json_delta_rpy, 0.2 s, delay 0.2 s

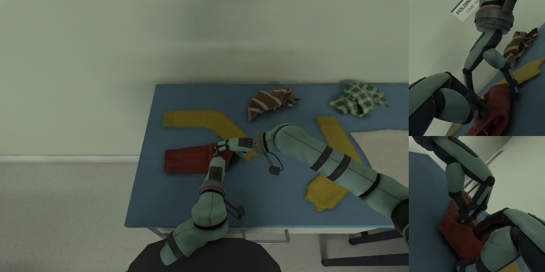R 431 -74 823, 8 34 -94, 21 92 34, 46, tips 12 10 105, 18 69 105, 3 69 105. L 402 -46 834, 61 -7 -79, -79 8 -61, 0, tips 11 -46 100, 17 -33 101, 3 -39 105. Base. Head 0 48. Camera 129 -2 1366, 58 0 -82, 0 -100 0

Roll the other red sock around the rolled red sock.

{"right": {"position": {"x": 1.3, "y": 3.5, "z": -2.2}, "rotation": {"roll": 0.9, "pitch": -0.2, "yaw": 0.0}, "grip": 0.45, "thumb": {"thumb_x": -0.8, "thumb_y": 5.3, "thumb_z": 0.7}, "index": {"index_x": 0.0, "index_y": -5.2, "index_z": 0.0}, "middle": {"middle_x": -0.8, "middle_y": -4.5, "middle_z": 0.0}}, "left": {"position": {"x": -5.1, "y": 1.6, "z": 7.6}, "rotation": {"roll": 0.1, "pitch": -0.2, "yaw": 0.3}, "grip": 0.01}}
